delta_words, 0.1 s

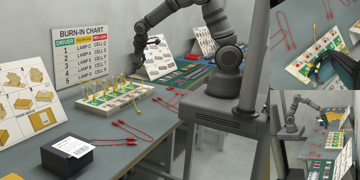R 40 305 1308, 24 62 74, -51 74 -45, 2, tips 17 28 90, 16 46 92, 5 38 52. Base. Camera 499, 1 32 95, 100 -2 0

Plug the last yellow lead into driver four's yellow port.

R left 20 away 8 tipaway 3 cw 4 tipleft 11 close 2t501512494i502489493m500500500 B500500500
